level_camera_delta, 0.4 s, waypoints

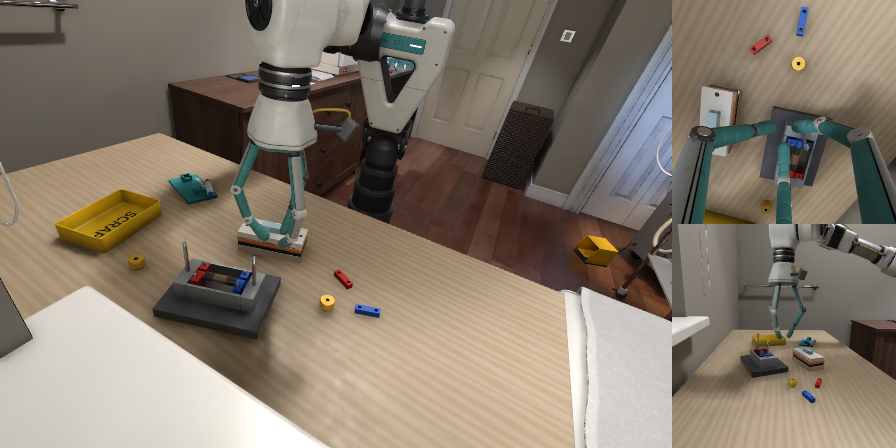R -45 307 416, 1 100 0, -45 0 -89, 23, tips 0 -18 200, 15 9 200, -15 9 200. Base. Camera 1214, 8 55 83, 99 -14 0

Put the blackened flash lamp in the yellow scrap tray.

R420499471500464500501t500500500i500500500m500500500 B500500500
